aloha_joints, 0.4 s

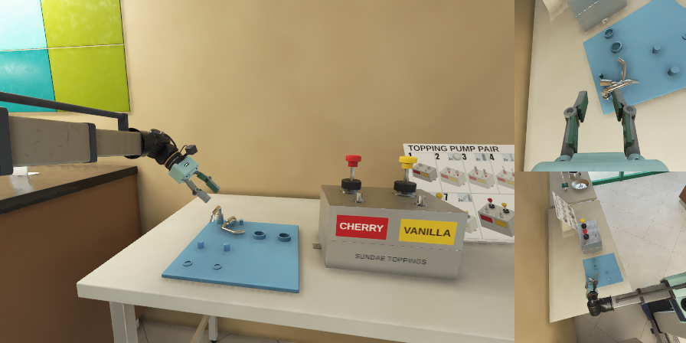R joints -88 85 131 131 -49 -83 -63, 244 728 893, 75 4 -66, -25 -91 -34, 42. Torso joints 612. Base. Camera 507 38 1100, -16 97 -19, 99 16 1
[-1.538, 1.488, 0.131, 0.131, -0.854, -1.449, -1.095, 0.44, 0.612, 0.000, 0.000, 0.000]

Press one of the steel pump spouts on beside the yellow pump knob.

[-1.587, 1.391, 0.136, 0.136, -0.992, -1.437, -1.414, 0.44, 0.612, 0.000, 0.000, 0.000]
